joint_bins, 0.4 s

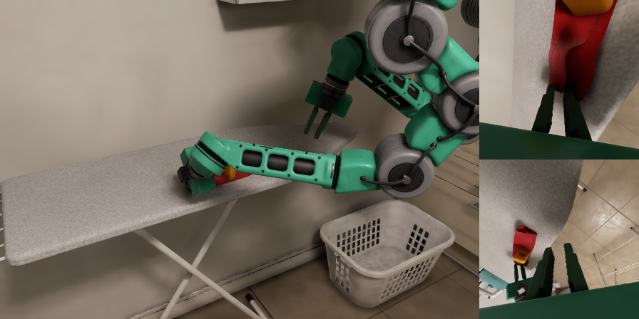R joints -49 -24 37 113 130 135 56, 276 78 994, 22 26 -94, -81 -49 -33, 20. L joints 34 -51 67 77 59 -76 55, 445 375 896, 69 -19 -69, -67 18 -72, 17. Torso joints 343. Base. Camera -310 908 1453, 64 -61 -47, -69 -72 0

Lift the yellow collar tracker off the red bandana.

128 128 128 128 128 128 128 48 140 135 141 122 130 96 142 43 128 128 128 128
